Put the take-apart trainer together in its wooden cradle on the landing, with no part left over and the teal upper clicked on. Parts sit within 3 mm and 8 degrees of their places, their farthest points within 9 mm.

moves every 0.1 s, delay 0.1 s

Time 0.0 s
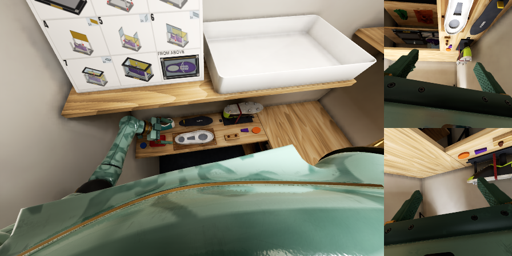C562 R616671284535554576407514533110e624574239 L470659328573566516493483598110e427606249

hold
B502497500
B508490500
B516481500
B523474501
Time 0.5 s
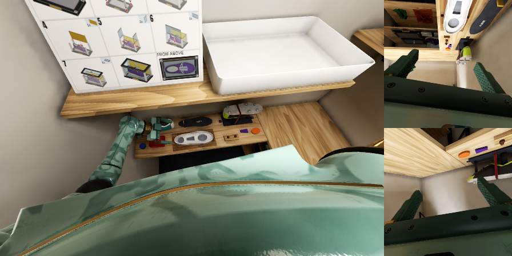C562 R617671285535554577407514533110e625574241 L470659329574566517493483598110e428606250

B527468501
B529466501
B528467501
B525471500
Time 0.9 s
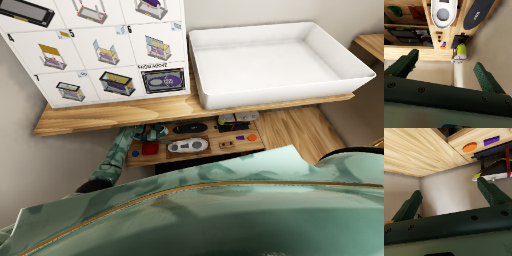C562 R616671284535555576407513533110e622574237 L470659328573566516493483598110e425606247

B520476500
B513485500
hold
R498498497
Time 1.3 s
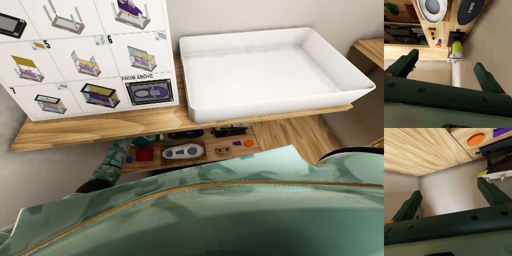C562 R616671284535555576407513533110e623574238 L469660328573566516493484598110e426605247

hold
hold
hold
hold
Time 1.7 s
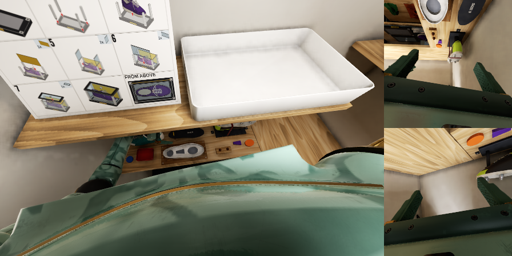C562 R616671284535555576407513533110e624574239 L470659328573566516493483598110e427606249

hold
hold
hold
hold
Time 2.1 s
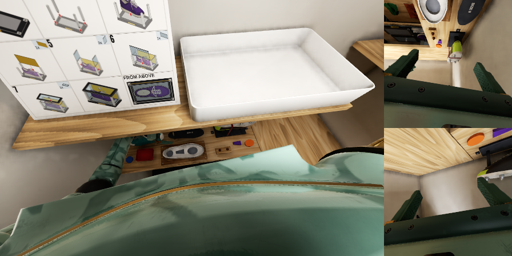C562 R616671285535554576407514533110e624574240 L470659328573566516493483598110e427606249

hold
hold
Re502500501 Le499504499
Re504501501 Le498507498
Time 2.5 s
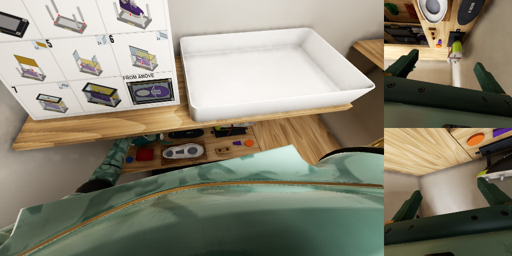C562 R616670284535555576407513533110e624573240 L470659328573566516493483598110e427605249

R500499500e505501502 L500499500e497510498
R500498500e506501503 L500498501e497511498
Re506502503 Le496513498
Re506502504 Le495514498
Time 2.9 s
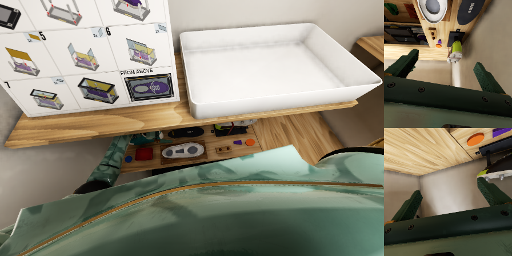C562 R616666284535555576407513533110e626569240 L470654328573566516493483598110e425606248

Re507503505 Le495516498
Re507503506 Le495518498
Re507504507 L499499500e494519499
Re507504508 Le494519500
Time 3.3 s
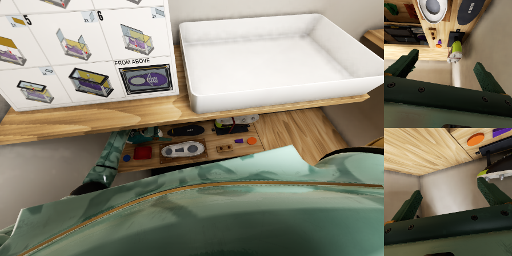C562 R616658284535555576407513533110e630563243 L470646328573566516493483598110e423606247

Re507504509 Le494519501
Re506504510 Le494519501
Re505504511 L500499501e493518502
Re505504512 Le493518502
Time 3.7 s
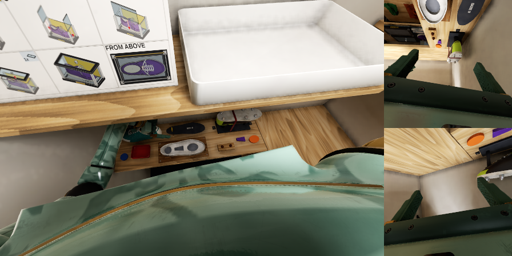C562 R616648284535555576407513533110e632554247 L470636327573566516493483598110e421604246

R500500499e504504513 Le493518503
Re503504515 Le493518503
Re502504516 Le493518503
Re501505518 Le493518504
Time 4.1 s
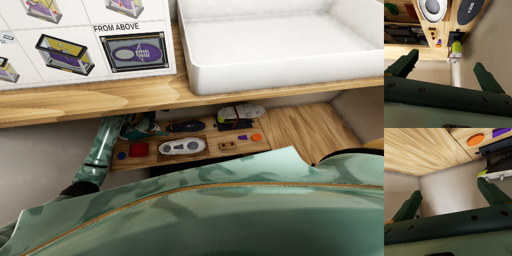C562 R616640283534555576406513533110e634548253 L470628327573566516493483598110e418604247

Re500505520 Le493518505
R501500500e499506522 Le493518505
Re498506521 Le493516505
Re498506517 L500500500e494512505
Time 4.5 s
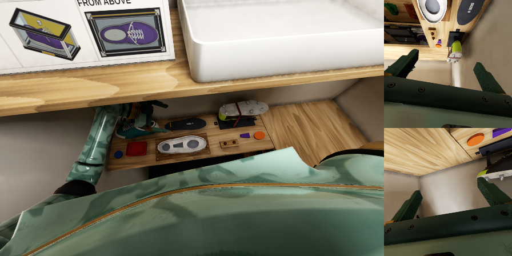C562 R617630282534555576406513533110e634541261 L471618325573566516493483598110e415601248

Re498505513 Le496509504
R500501499e498505510 Le497508503
Re499504507 L500501500
hold
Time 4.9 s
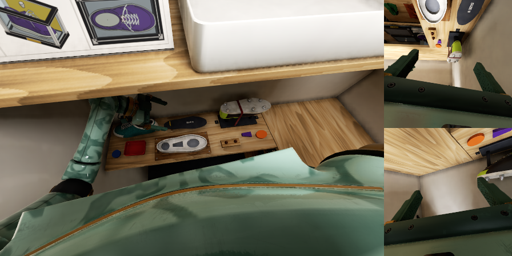C562 R617627281534554577406513533110e633539266 L471615325573566516493483598110e414601249

hold
hold
hold
L499501500
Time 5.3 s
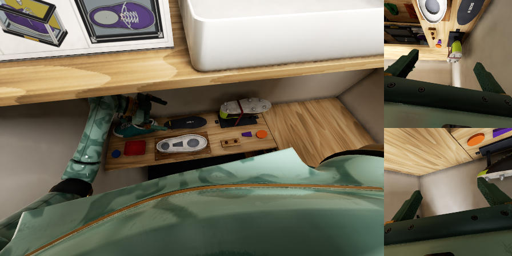C562 R617626281534554577406513533110e633539266 L471615325573566516493483598110e414601249

L493507501501499503500
L482519503502497509500e499505494
L469533504504496515500e501508490
L455544503504495521500e502508485
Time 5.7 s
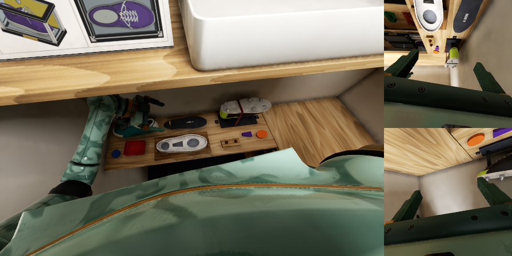C562 R617626281534554577406513533110e633539267 L461625326561576522492478597110e413602247

L441551498503495528500e503507481
L429554490501496533500e503508479
L420554480498497536500e504508477
L415548471494497537500e504507476
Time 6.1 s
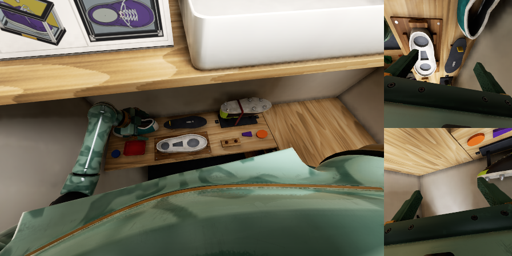C562 R617626281534554577406513533110e633539267 L434645323524594525497475597110e415606238

L416539464491499536500e504506476
L422528459489500534500e504505478
L433518459488501530500e503504480
R500500500 L447510464489501524500e503503484
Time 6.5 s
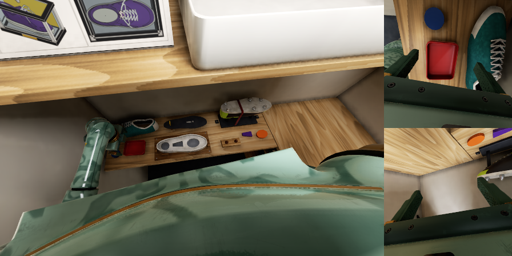C562 R617626281534554577406513533110e633539267 L401658307477597511506490599110e416608228

L463505473491500517500e503502489
L479502484495500510500e502501494
L492500494498500504500
hold
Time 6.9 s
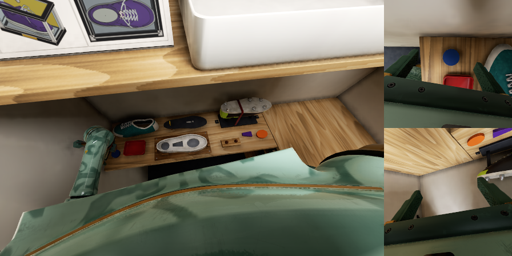C562 R617626281534554577406513533110e633539267 L390659299462592503507500600110e416608225

hold
R500500500500501501478
R499503504500503506500
R498507509501507512500
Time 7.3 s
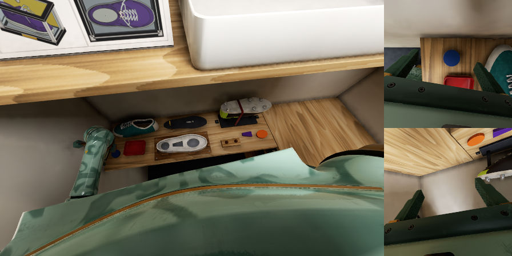C562 R617626282534555576407510535088e633538268 L390659299461592503507500600110e416608225

R496513516502512520500e500495504
R495518521503516528500e500492502 Le500499500
R495519523502518531500e500493504
R495519524501520531500e498493507
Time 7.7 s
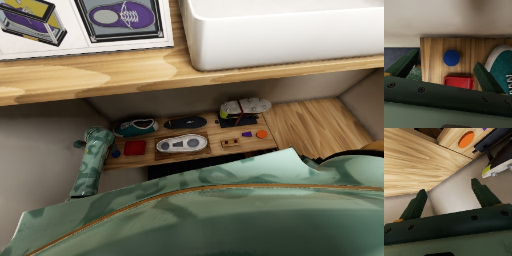C562 R615634291528564572420474554088e632536269 L390659299461592503507500600110e416608225

R495519524500521530500
R494519524500522530500
R494519523499522530500
R495520523498523529500
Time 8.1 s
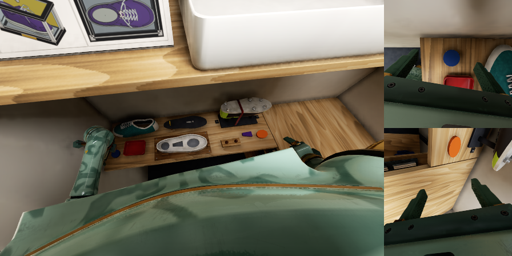C562 R613642301519574564461446574088e632535270 L391659299461592503507500600110e417608225

R495520523497524528500
R494519524496525527500
R494519524496525526500
R495519524495525526500
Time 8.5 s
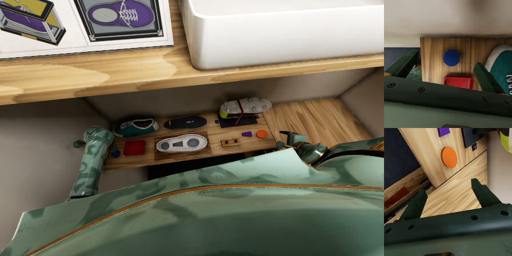C562 R611651312509583556515444581088e633540267 L391659299461592503507500600110e417608225

R495519523494526525500
R495519524493527524500
R495520524493527523500
R495521524492528523500
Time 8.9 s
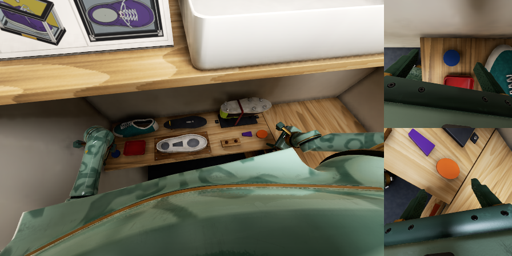C562 R609660322498589546564465569088e632551263 L391659299461592503507500600110e417608225

R495522523491528522500
R495522523491527520500
R496519518492521515500
R497514512494514510500
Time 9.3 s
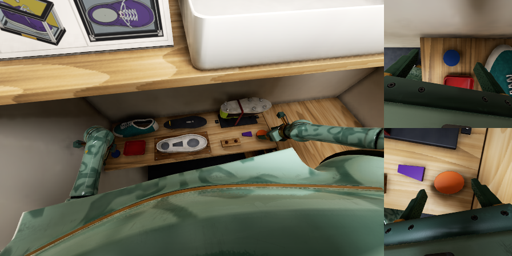C562 R607670332488592538591495541088e627562269 L391659299461592503507500600110e417608225

R498507505497507505500
hold
hold
hold
hold
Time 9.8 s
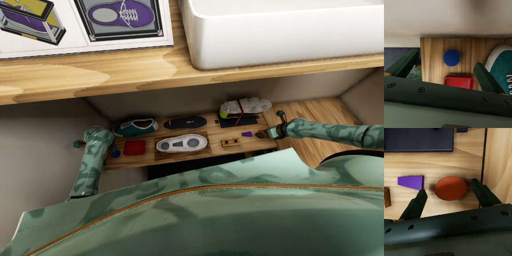C562 R606672333486592536594500535088e626564270 L391659299461592503507500600110e417608225

R502505500500501500500
R502510500500503500500
R501511501
R500509501
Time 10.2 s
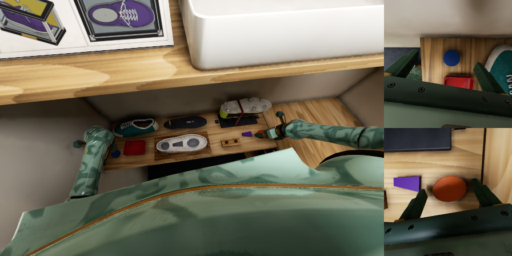C562 R607676333487592537595500533088e624567271 L391659299461592503507500600110e417608225

R500505501
hold
hold
R500500500500500500475
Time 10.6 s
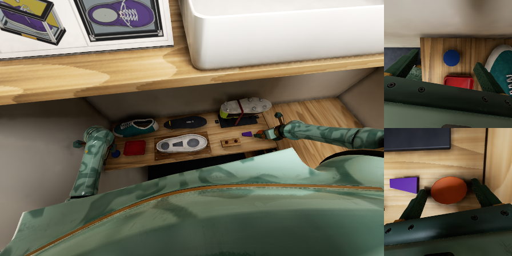C562 R607677334487592537594500533088e623568271 L391659299461592503507500600110e417608225

hold
hold
hold
hold
R500499500500500499491
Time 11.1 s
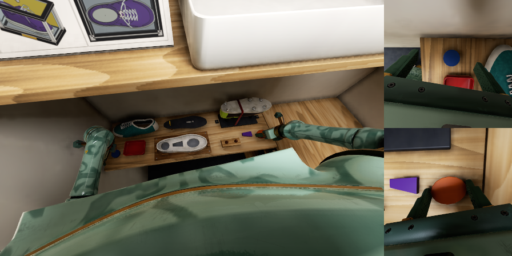C562 R607677334487592537594500533068e623568271 L391659299461592503507500600110e417608225

hold
hold
hold
R499490499
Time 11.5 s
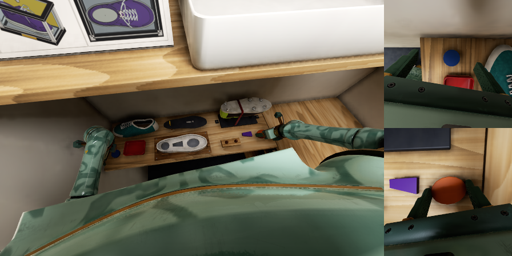C562 R607677334488592537595500533067e623568271 L391659299461592503507500600110e417608225

R495480498500501501500
R480475496
R463474494500502500500
R453480493500503500500
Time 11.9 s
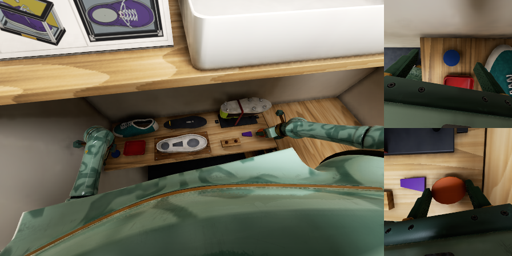C562 R601668333488592537595500532067e627562268 L390659299461592503507500600110e416608225

R449488492500503500500
R447494493500503500500
R448497493500503500500
R447499492500503501500
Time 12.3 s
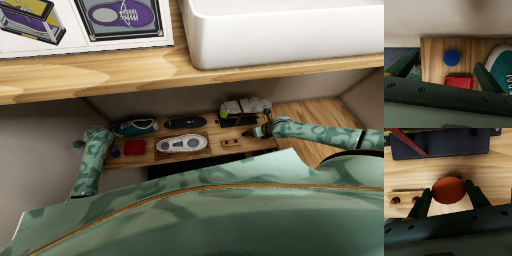C562 R576664329490592537596499527067e623571267 L390659299461592503507500600110e417608225

R447499492500503501500
R446499492500503500500
R447500492500502500500
R447500492500502500500
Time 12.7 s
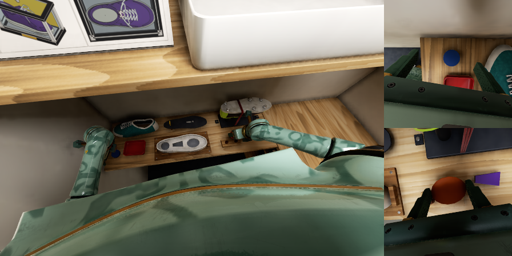C562 R555664326491592537597500523067e612586266 L391659299461592503507500600110e417608225

R447499492500503500500
R447499492500503500500
R448500491500503500500
R449500492501503501500
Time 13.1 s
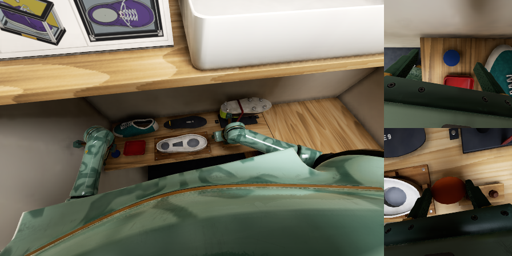C562 R532664322493592537598500519067e594600265 L391659299461592503507500600110e417608225

R451500492501503501500
R453500492500502500500
R457501493500502500500e460512502
R465502495
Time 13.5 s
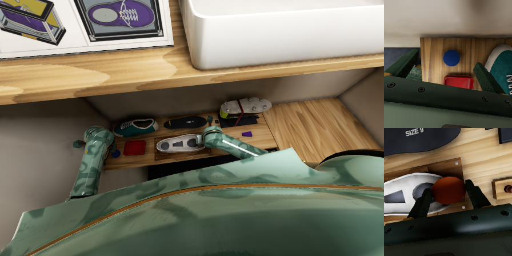C562 R509664319495592538599500515067e576608264 L391659299461592503507500600110e417608225

R475502496500501500500
R488501498
R497500499
hold
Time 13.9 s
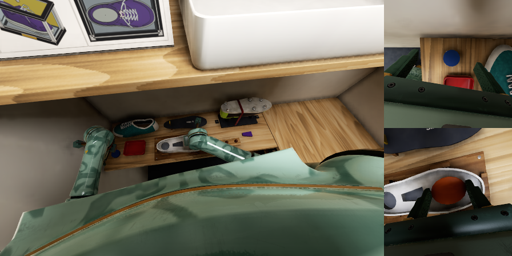C562 R502665318495592539599500514067e569609264 L391659299461592503507500600110e417608225

hold
hold
R500504499
R499507498499501500500
R498508497
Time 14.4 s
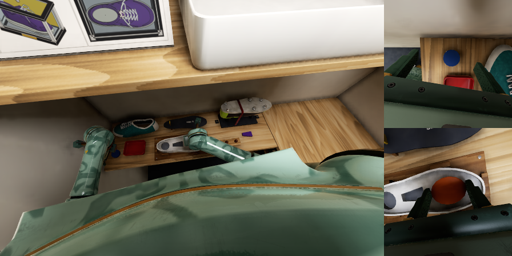C562 R502666318495592538599500514067e569609264 L391659299461592503507500600110e417608225

R498509497
R499509498500501500500
R500507499
R500506499
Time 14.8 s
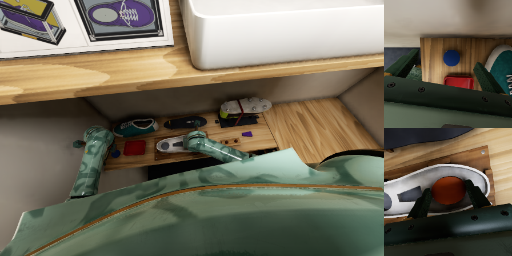C562 R501670317496592538599500512067e568609264 L391659299461592503507500600110e417608225

R500505499
hold
R500501499
hold
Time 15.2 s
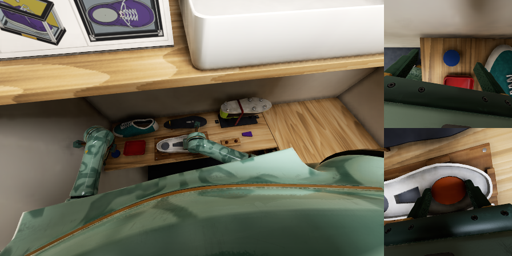C562 R501672317496592538599499512067e568609264 L391659299461592503507500600110e417608225

hold
R500500500499500500510
R500500500499500500509
hold
hold
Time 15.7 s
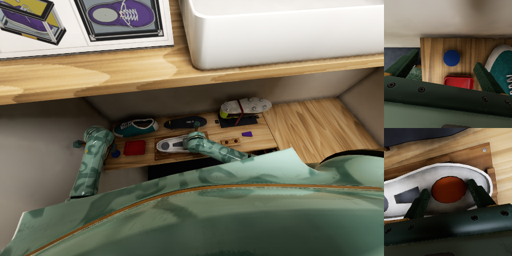C562 R501672317496593537599499512076e567609264 L391659299461592503507500600110e417608225

R500495500
R500487500
R507477501e509498499
R519468504e519497499
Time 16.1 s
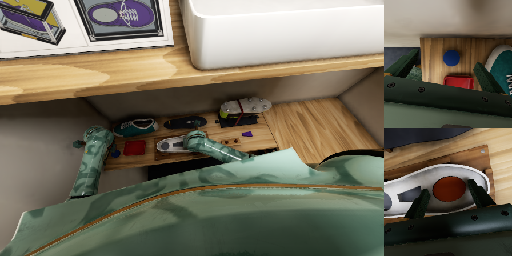C562 R502666317496593537599500512076e569609264 L391659299461592503507500600110e417608225

R533469506500501500500e528495498
R543478508499501500500e535492498
R548488509e540488500
R550494510499501500500e541484501
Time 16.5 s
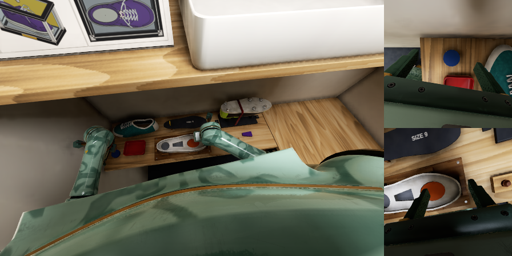C562 R519656320496593536599500511076e584606263 L391659299461592503507500600110e417608225

R551498510e541481500
R551499510499501499500e539478500
R551500510498501499500e538476501
R550500510e536474501
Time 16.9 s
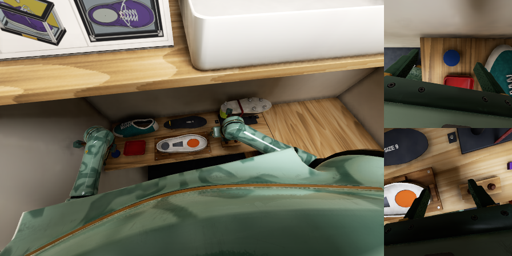C562 R541656324497594535600500510076e601596263 L391659299461592503507500600110e417608225

R550500509499501500500
R550500510499502500500
R549502509
R547506509499501499500
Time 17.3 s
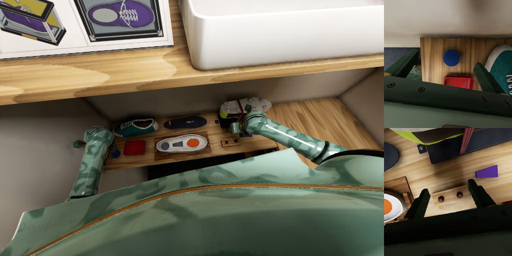C562 R563656329497594533600500508076e615584262 L390659299461592503507500600110e417608225

R543510508498501499500
R539515508
R532521506
R524527504500501500500
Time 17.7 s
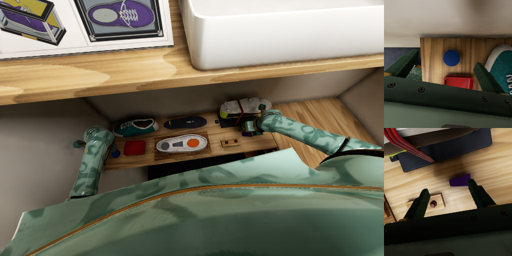C562 R580663332498595532600500507076e620578263 L390659299461592503507500600110e417608225

R515527502
R507524501
R502516501
hold
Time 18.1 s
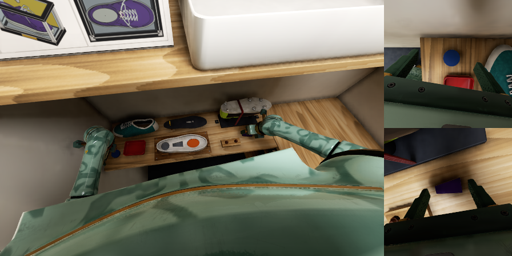C562 R584673333498595532600500506076e617582262 L391659299461592503507500600110e417608225

hold
hold
hold
R500504500
R500508501
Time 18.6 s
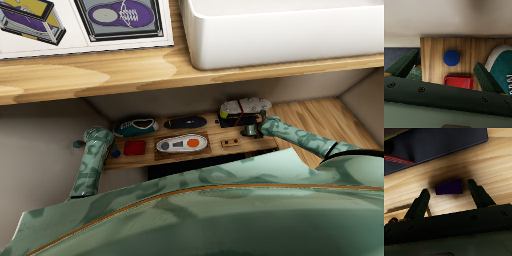C562 R584674333498595532600500506076e616583262 L391659299461592503507500600110e417608225

R499509501500501500500
R499508501
hold
R500501500
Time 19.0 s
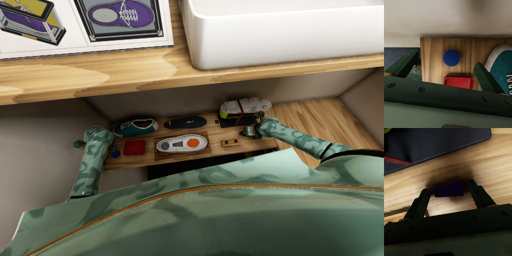C562 R584677333498595532600500505076e614585263 L391659299461592503507500600110e417608225

hold
R500500500500500500474
hold
hold
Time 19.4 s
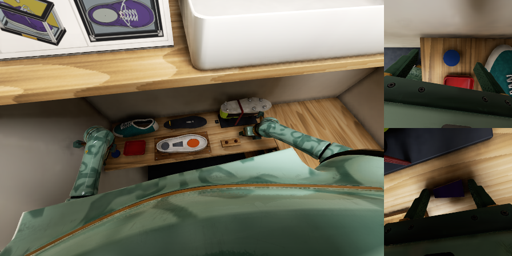C562 R584677333498595532600500505057e614585263 L391659299461592503507500600110e417608225

hold
hold
hold
R500490500500500500490
R497480499
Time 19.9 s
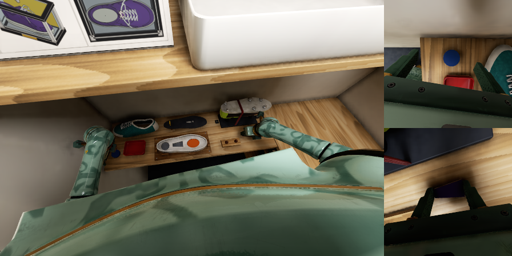C562 R584676333499595532600500505057e615585263 L391659299461592503507500600110e417608225

R486470497
R475465495
R463471493499499500500
R454481492
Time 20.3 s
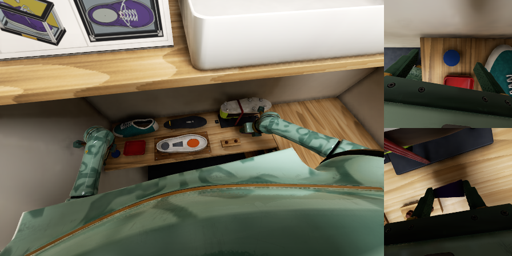C562 R574663332498595531600500506057e617582263 L390659299461592503507500600110e417608225

R450490491500499500500
R449495491500498500500
R449498491
R448499492500499500500
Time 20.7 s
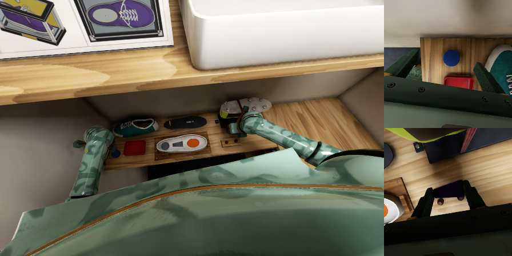C562 R549660327498595531600500508057e606593264 L391659299461592503507500600110e417608225

R448499491500499500500
R449499491
R449500491500499501500
R449500491500498501500e461517504
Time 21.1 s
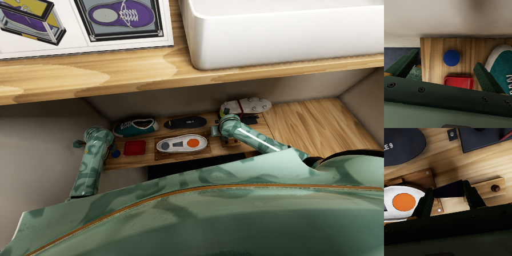C562 R526660323497595531600500510057e589603265 L391659299461592503507500600110e417608225

R449499491e459514505
R449500491500499500500e457512504
R449500491e456509503
R451500491500499500500e457507503
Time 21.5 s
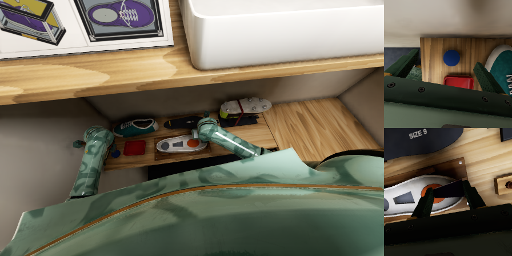C562 R507660320497595530599500511057e570608266 L391659299461592503507500600110e417608225

R452501491e459504503
R454504491500498500500
R458507493
R463511493
